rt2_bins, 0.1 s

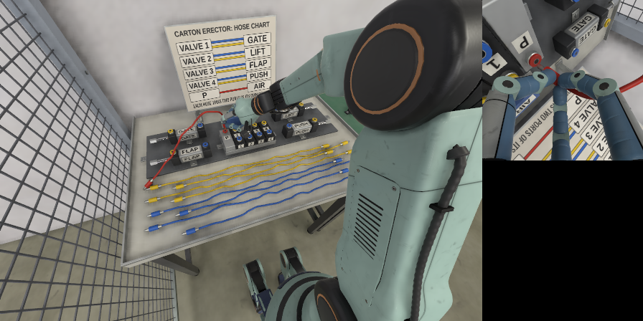R 561 93 121, 50 60 -62, 50 39 78, 8, tips 0 -18 147, 6 -1 143, -11 3 146. Base. Head -17 53. Camera 52 188 553, 58 -18 -80, -29 -96 0

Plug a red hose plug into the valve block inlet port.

0 128 128 126 130 128 128 246 128 128 128 128 128 128 128 128 128 128 128 128 128 128
